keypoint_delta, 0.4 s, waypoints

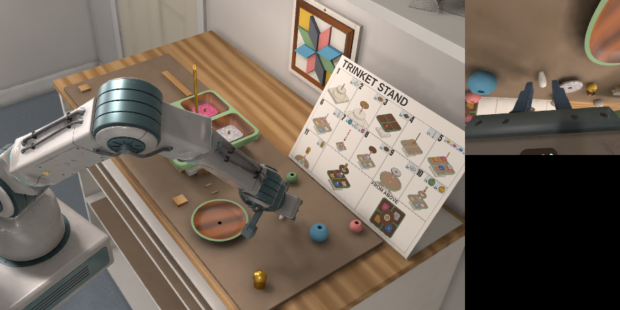R 115 947 922, 27 81 52, -87 -3 50, 32. Base. Camera 995, 0 65 76, 100 0 0

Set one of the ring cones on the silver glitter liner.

R505518511473498516528501484 B500500500
